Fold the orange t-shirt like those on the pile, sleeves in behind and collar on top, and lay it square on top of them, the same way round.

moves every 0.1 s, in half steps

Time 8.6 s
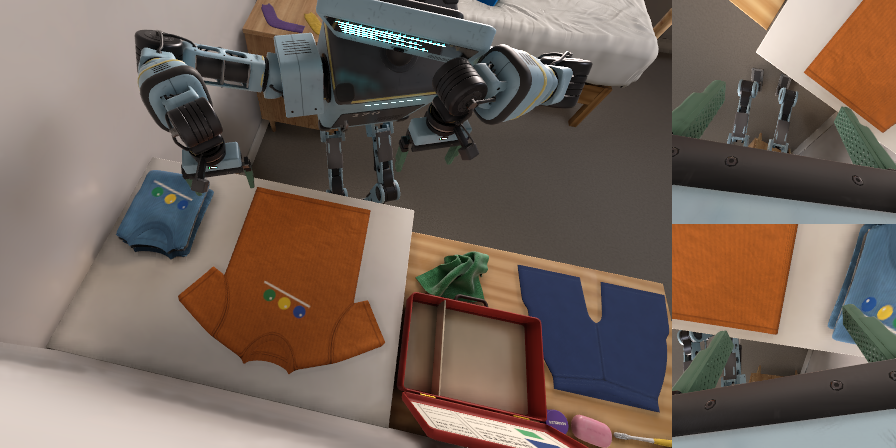C564 R443672356499600500402499480110e406635421 L557655365500600501402500480110e625621396

hold
R500494500 L500494500e498506494
R500482500e499480503 L498482501e497512485
R500466500e501464504 L499468503e493506483
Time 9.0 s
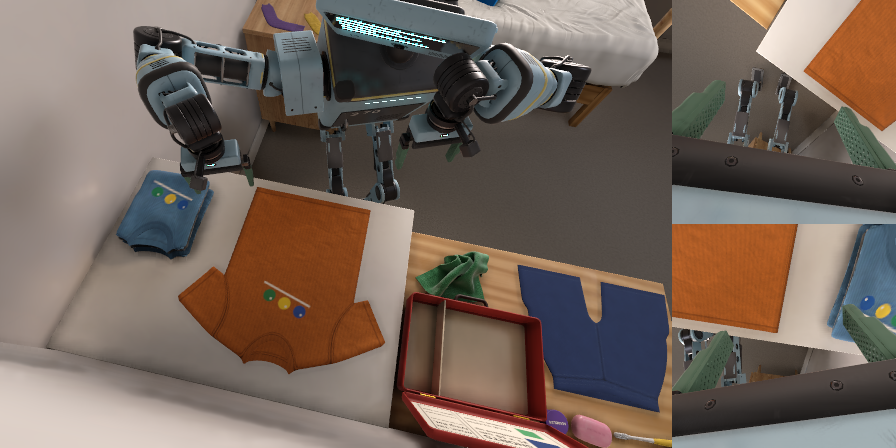C564 R443669356499600500402499480110e406633421 L557651366500600500402500480110e624622395

R500454500e503452508 L499454503499500498500e490494485
R501446502497500499500e506444508 L498446501e485486489
R500450500e503446508 L498450501e488480494
R500454500500500500500e503448505 L500454500e492476496
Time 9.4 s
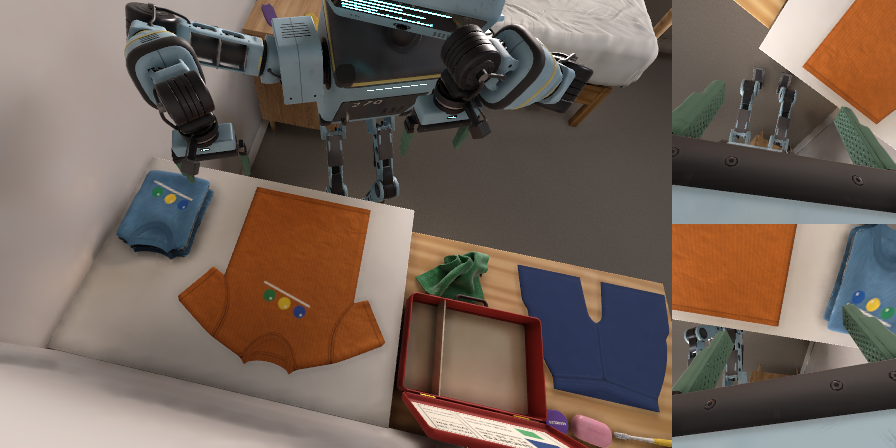C564 R443658356499600499402499480110e407622422 L557640366500600500402500480110e622619393

R500456500e502448503 L500458500e493470500
R500456500e503448505 L500458500e496464505
R500460500e503450505 L500460500e497462507
R500466500e502452503 L501466497e499464506
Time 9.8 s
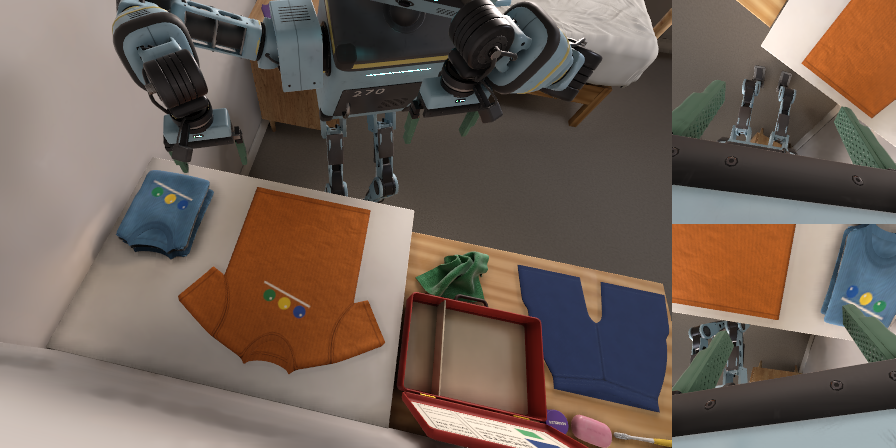C564 R443648356499600499402499480110e408610423 L557631366500600500402500480110e620611393

R502480499e500460500 L501480497e503472505
R501496497503500501500 L501498497
L501506497501500502500
R500502500
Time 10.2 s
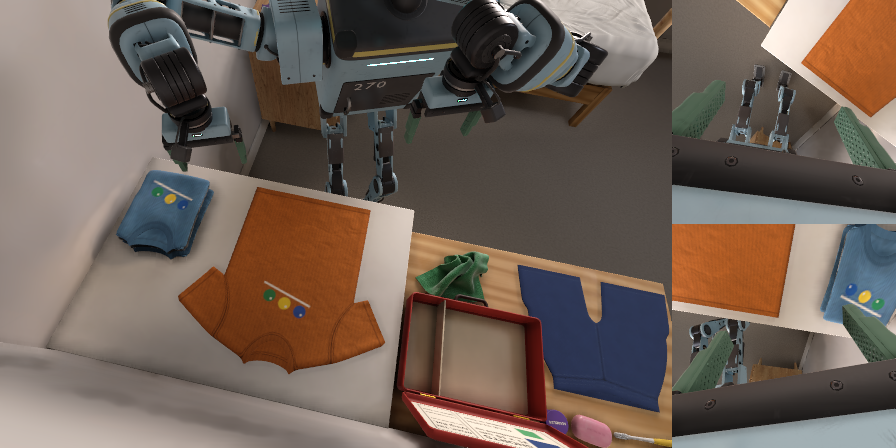C564 R443648356499600501402499479110e408605423 L557630365500600501402500479110e621608394

hold
hold
L518508495500496500496e519496506
L539520485500492500491e538492513
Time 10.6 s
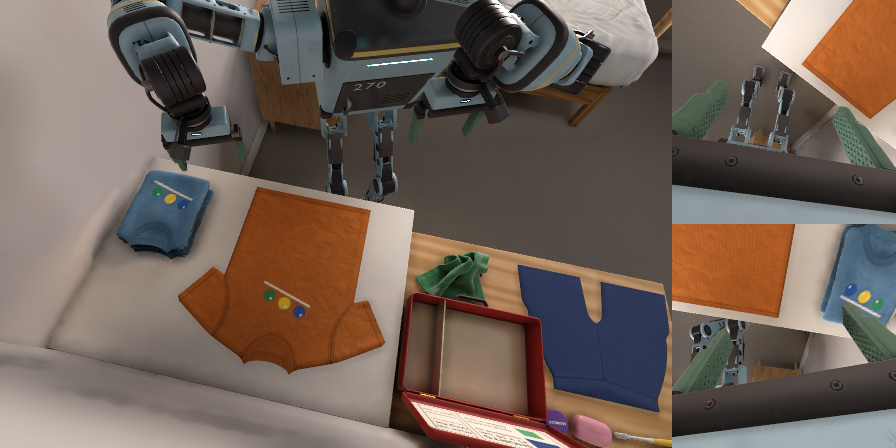C564 R443647356499600501402499480110e408605423 L560631364500600501403500478101e622608394

L552528481500488500500e547486519
L560530478500486500494e552482525
L566534476500486500500e555482530
L571538473500484500492e552498522
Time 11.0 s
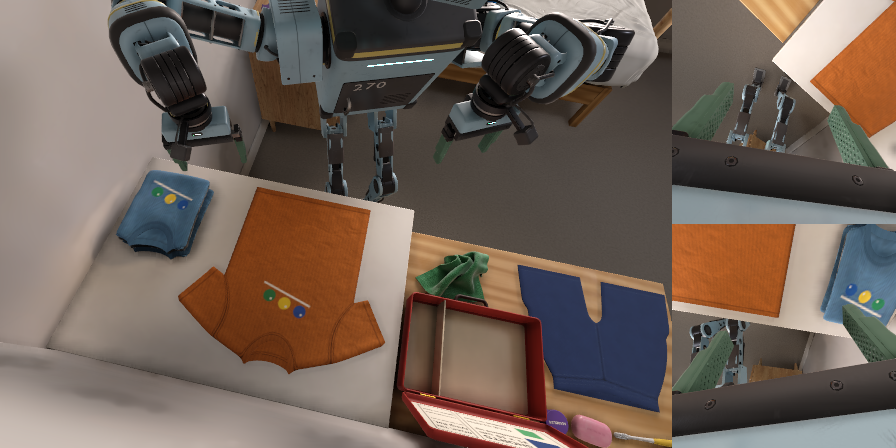C564 R443647356499600501402499480110e408605423 L573639359500600501405501468088e634605399

L577542471500482500500e552518515
L580546469500482500493e552526515
L585548468500482500500
L586546467497480499492
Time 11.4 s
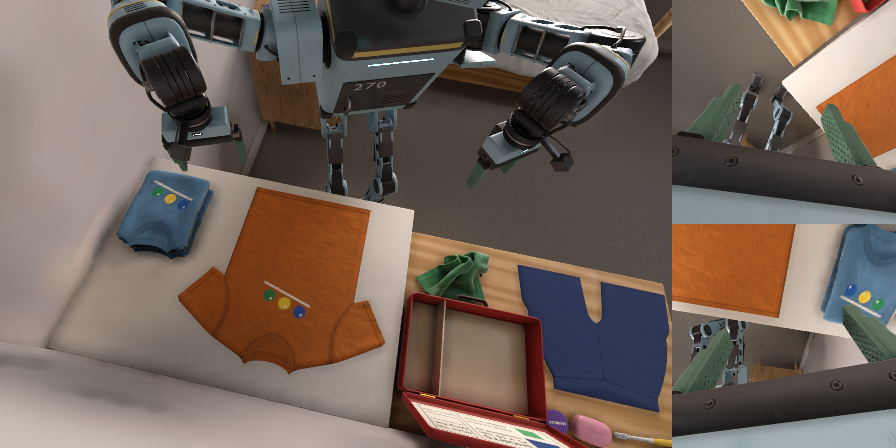C564 R443647356499600501402499480110e408605423 L591649352500600501411500455073e645610403

L588548468499480498500
L586548467500480500493
L585548468500480500500
L582546470499482498493
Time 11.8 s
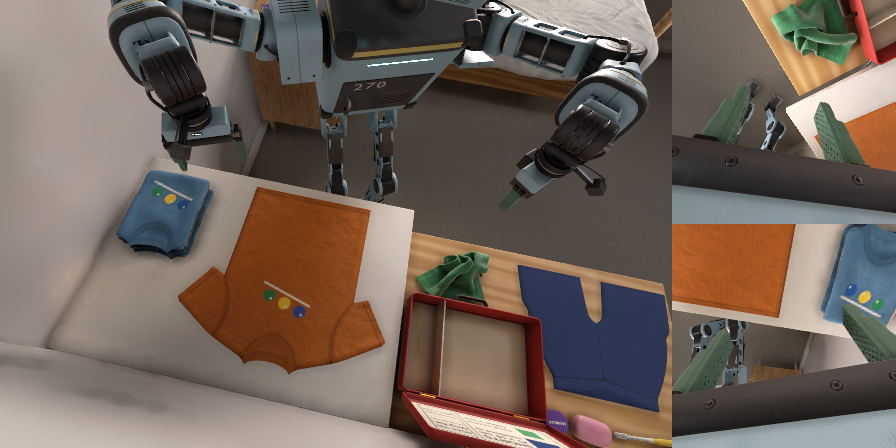C564 R443647356499600501402499480110e408605423 L610660345500600501419501441059e654618406

L577542471499482498500
L573540471500484500495e520516511
L567536473500486500500
L560532478497486499496
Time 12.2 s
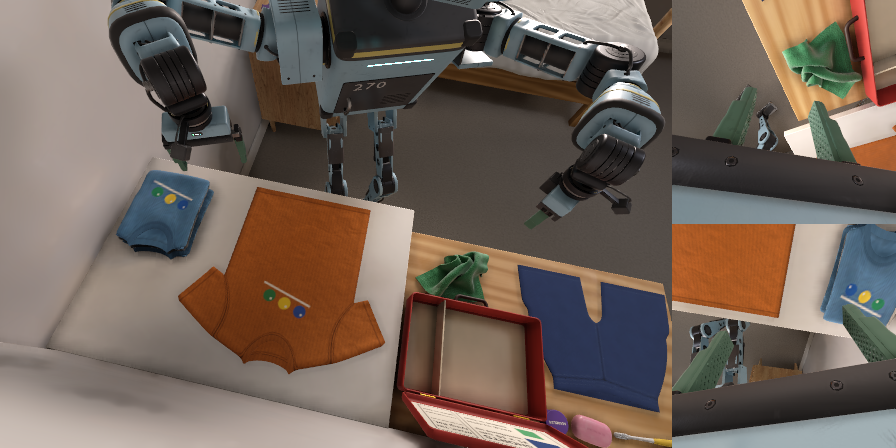C564 R443647356499600501402499480110e408605423 L625669339500600501427500432049e658622408

L552528481497488499500
L543524485499490498500
L523514491
L508504497500498500500
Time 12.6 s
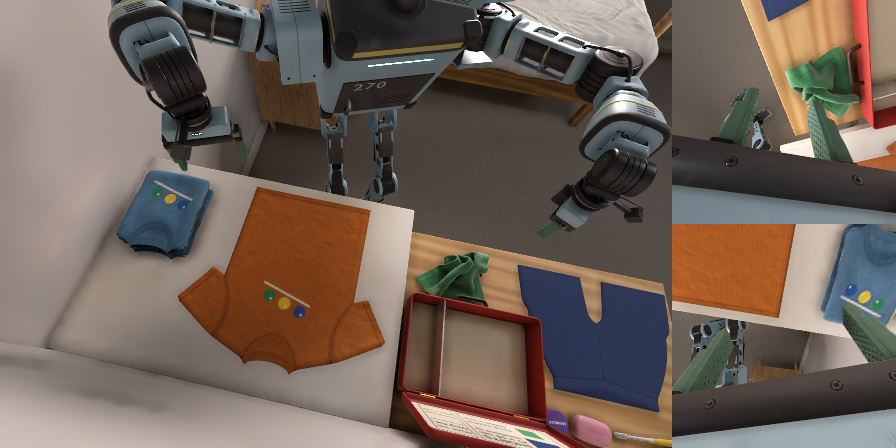C564 R443647356499600501402499480110e408605423 L633673336500600500431500428049e660625408

hold
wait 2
R500502500
R497506499501502497500
R494510502499504496500
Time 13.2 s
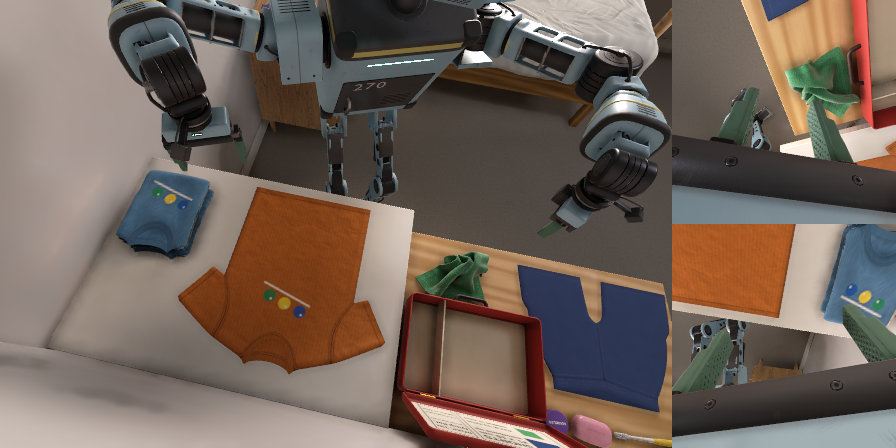C564 R443648356500600501402500480110e408605423 L633673336500600500431500428049e660625408

R492516503501506494500
R492524503503506493500
R492530503503508491500
R494536502503510491500
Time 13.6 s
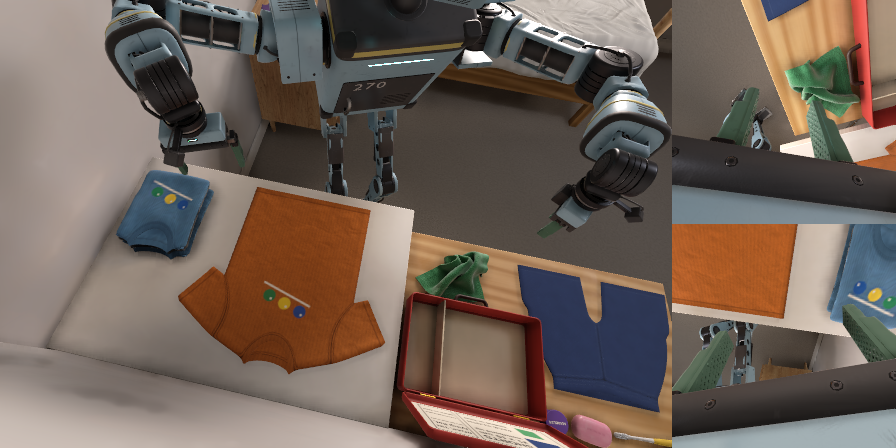C564 R442653357506600502401506485110e405612424 L633673336500600500431500428049e660625408

R497542502505510489500
R501548502505510487500
R508554502507510485500
R517558500507508485500
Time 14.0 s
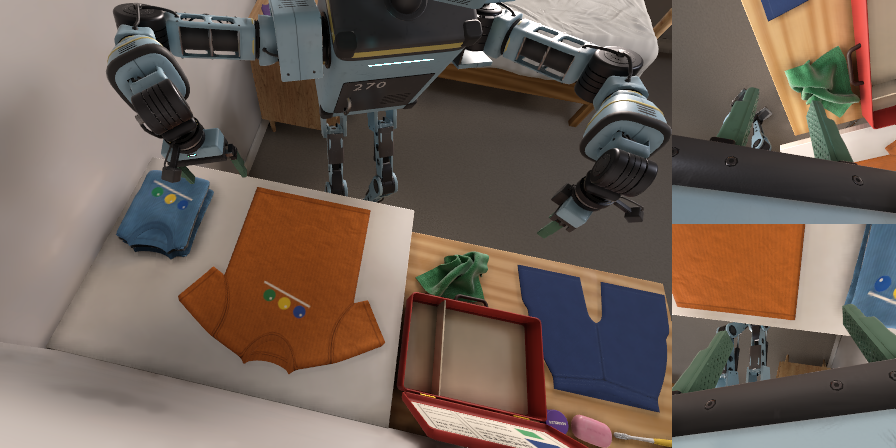C564 R442663357516599505402516493110e402624423 L632673336500600500431500428049e660625408

R526562499507508483500e494574485
R539564497507506483500e497582478
R553566495510504483500e505582472
R564564494510500483500e514582464
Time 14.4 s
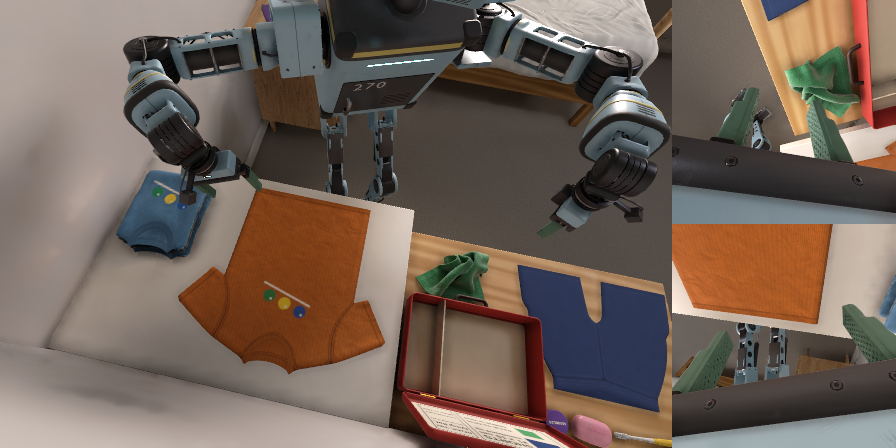C564 R451678357529595511404529499110e401641418 L632673336500600500431500428049e660625408

R579558494509496484500e522582458
R591556495510494486500e530580452
R603548497511492488500e541570443
R614542499509488489500e548568440
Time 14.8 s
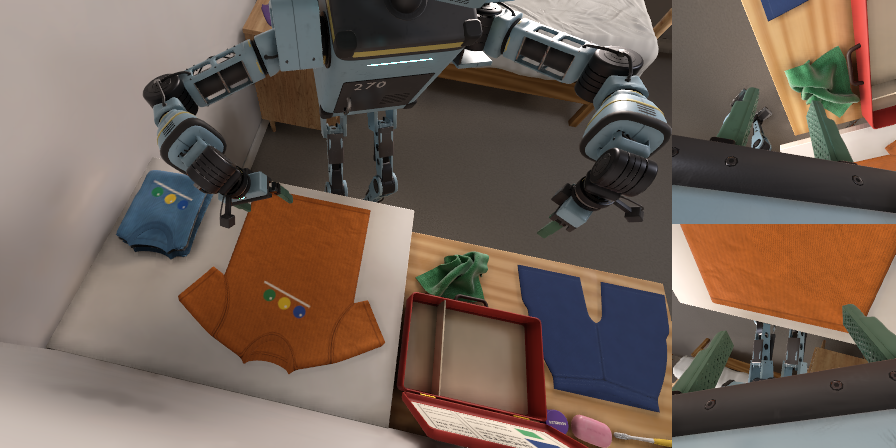C564 R470690355538590519408539498110e408658407 L632673336500600500431500428049e660625408

R620532502506486491500e558560436
R627522507505484494500e567550432
R630514515502480496500e573538430
R631508521499478498500e579528428
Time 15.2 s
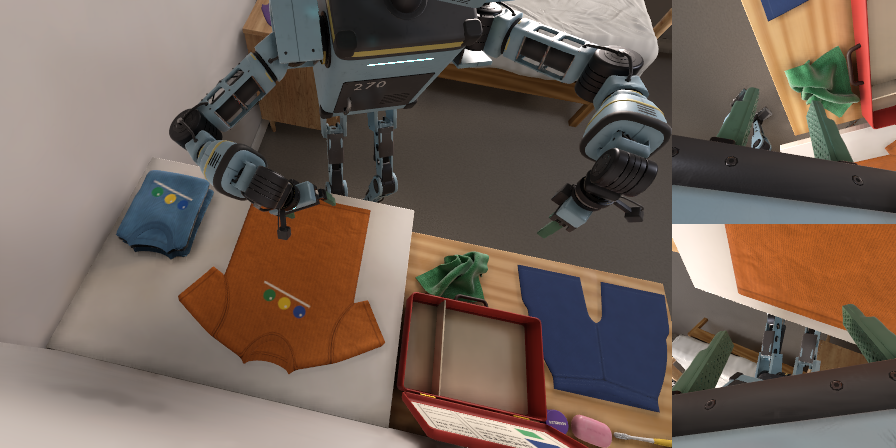C564 R498695357539588528411544487110e423670392 L632673336500600500431500428049e660625408

R628502526498478501500e585518429 L500500500
R623496534495476503500e590508433
R617492538493474505500e592496439
R610490543490476507500e592488443
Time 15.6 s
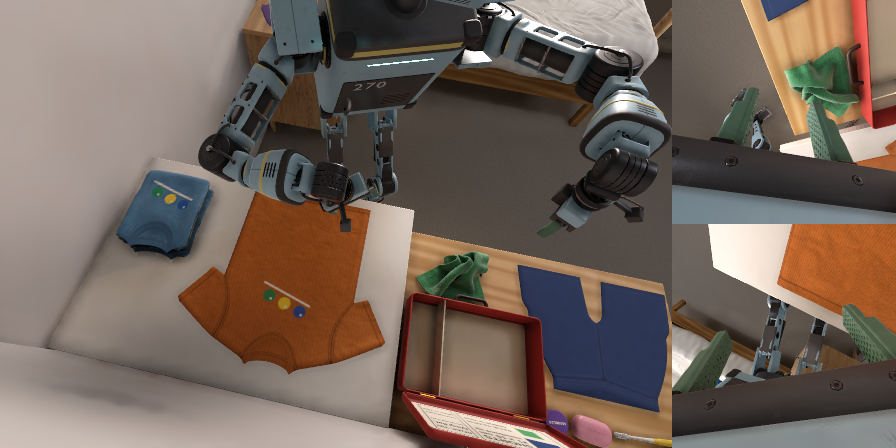C564 R526695364531590532414541469110e443671377 L632673336500600500431500428049e660625408

R600490545488478508500e591482449
R587492549487476509500e589476456
R577492549484478509500e587468464
R570494549482480510500e582466470
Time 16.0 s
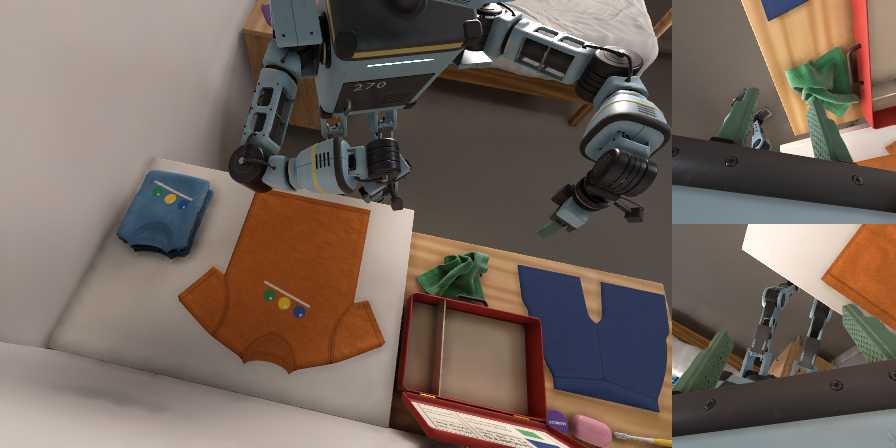C564 R546693374519595526418530451110e463666367 L632673336500600500431500428049e660625408

R559496547482480510500e581464476
R548498542482482510500e572464481
R541498538482484510500e567464488
R534500535484486509500e560466492
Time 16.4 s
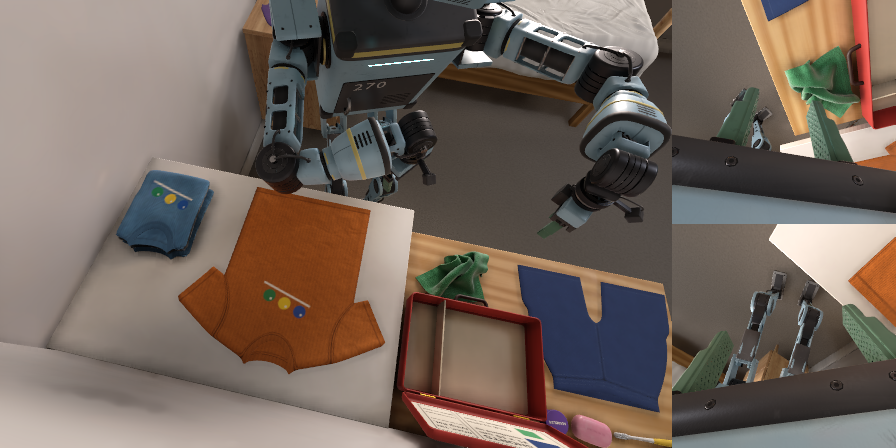C564 R558692384508599515424516437110e479658362 L632673336500600500431500428049e660625408

R528502529484488509500e553468495
R523504526486490507500e544472496
R516504520489492505500e536476499
R511502516491494504500e530484501
